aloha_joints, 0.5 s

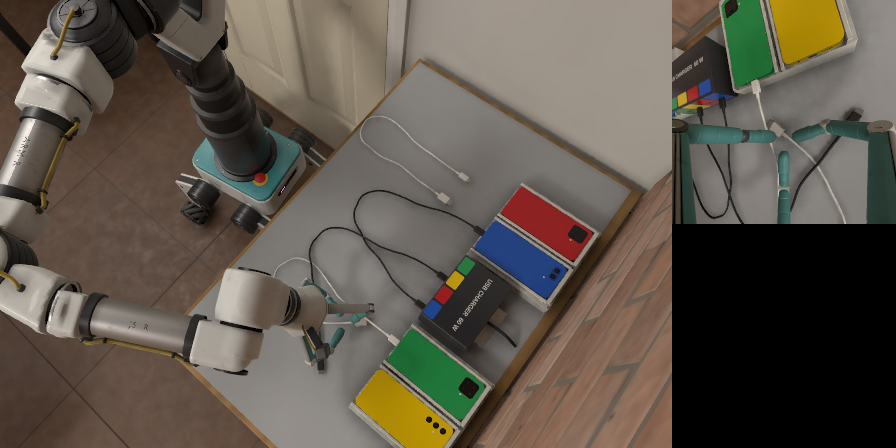R joints 93 77 -95 97 -84 55 -18, 603 -347 12, 38 27 -89, -73 -51 -46, 24, tips 0 -18 168, 16 9 168, -16 9 167. Torso joints 264. Camera 718 -478 955, -24 28 -93, 85 52 -6
[1.619, 1.346, -1.663, 1.690, -1.462, 0.955, -0.321, 0.14, 0.000, -0.018, 0.168, 0.016, 0.009, 0.168, -0.016, 0.009, 0.167, 0.264]

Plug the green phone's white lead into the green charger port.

[1.571, 1.301, -1.673, 1.634, -1.415, 0.914, -0.451, 0.14, 0.000, -0.018, 0.168, 0.016, 0.009, 0.168, -0.016, 0.010, 0.167, 0.264]
